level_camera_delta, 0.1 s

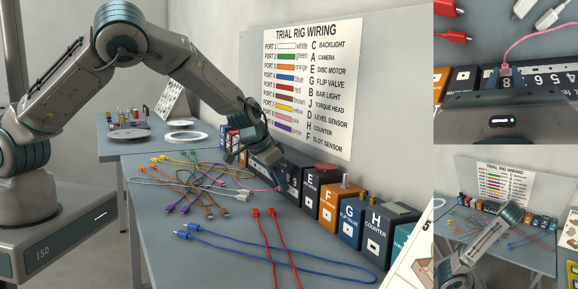R 171 339 941, 47 87 16, -31 -1 95, 27. Base. Camera 1237, 0 24 97, 100 0 0

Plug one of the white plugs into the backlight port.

R489485497500501500500 B500500500
